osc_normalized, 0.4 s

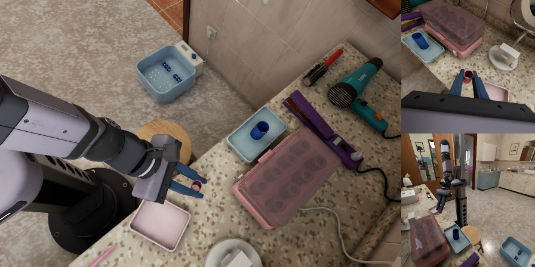R 345 414 78, 54 38 -75, 57 -82 0, 25. Camera 371 328 637, -22 30 -93, 65 75 9

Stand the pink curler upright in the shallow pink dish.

[0.011, -0.368, 0.038, 0.002, -0.004, -0.394, 0.71]
